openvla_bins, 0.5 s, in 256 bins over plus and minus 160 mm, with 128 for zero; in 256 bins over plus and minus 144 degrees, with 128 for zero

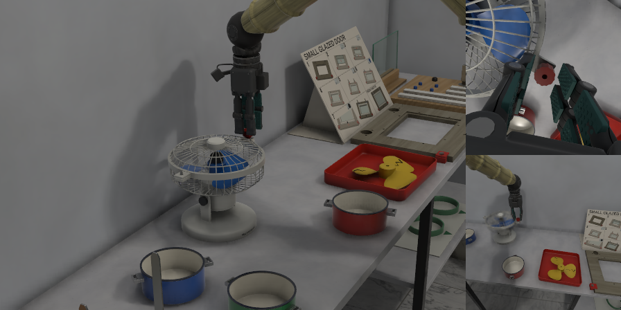R 38 -74 1767, 4 92 38, 37 -37 85, 33. Camera 822, -2 -92 -38

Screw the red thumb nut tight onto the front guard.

128 124 126 126 84 110 75
